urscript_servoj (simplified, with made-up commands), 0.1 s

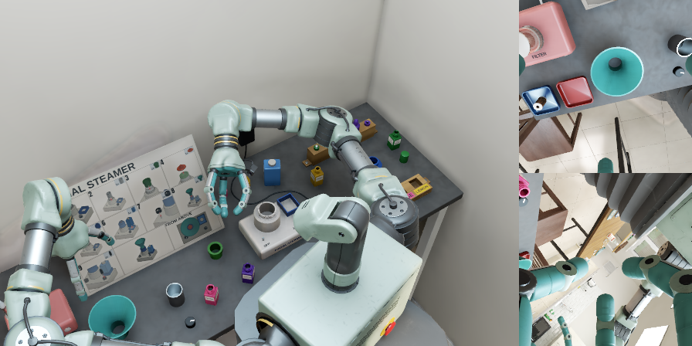R joints 77 34 -69 92 -71 106 59, 390 -43 274, -64 64 -42, -46 12 88, 36, tips 0 -26 146, 22 13 147, -22 13 147. L joints 111 47 -95 91 -118 123 -87, 515 288 284, 0 0 -100, 0 -100 0, 142, tips 0 82 147, 71 -41 147, -71 -41 147. Torso joints 402. Base. Camera -239 459 1378, 45 -45 -77, -72 -70 -2
right: servoj([1.3464, 0.5961, -1.2060, 1.6005, -1.2338, 1.8446, 1.0245])
right: rq_move(191)
right: set_thumb([0.000, -0.026, 0.146])
right: set_index([0.022, 0.013, 0.147])
right: set_middle([-0.022, 0.013, 0.147])
left: servoj([1.9341, 0.8124, -1.6665, 1.5947, -2.0635, 2.1478, -1.5245])
left: rq_move(0)
left: set_thumb([0.000, 0.082, 0.147])
left: set_index([0.071, -0.041, 0.147])
left: set_middle([-0.071, -0.041, 0.147])
set_torso([0.402])
set_base([0.000, 0.000, 0.0000])

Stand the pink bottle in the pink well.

right: servoj([1.3380, 0.6416, -1.2416, 1.6183, -1.3361, 1.8165, 1.0717])
right: rq_move(190)
right: set_index([0.023, 0.013, 0.146])
right: set_middle([-0.023, 0.013, 0.146])
left: servoj([1.9349, 0.8119, -1.6670, 1.5938, -2.0636, 2.1486, -1.5256])
set_base([0.000, 0.000, -0.0001])
